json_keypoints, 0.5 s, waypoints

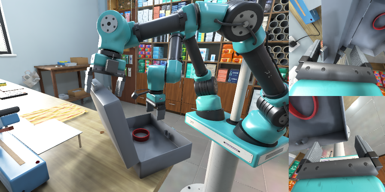R 499 -65 74, 0 1 -100, 0 -100 -1, 94. L 754 56 245, 25 12 -96, -96 -6 -26, 85. Camera 828 512 370, -40 -86 -30, -91 42 2
{"right": {"points": [499.2, -66.2, 194.0, 499.4, -8.2, 74.5, 499.3, -122.2, 73.5]}, "left": {"points": [724.5, 41.4, 360.3, 703.7, 52.9, 231.5, 804.9, 59.7, 258.6]}}

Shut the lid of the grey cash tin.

{"right": {"points": [499.2, -65.5, 191.0, 499.2, -8.5, 71.0, 499.2, -122.5, 71.0]}, "left": {"points": [715.4, 43.4, 355.7, 694.5, 55.0, 226.9, 795.8, 61.8, 253.9]}}
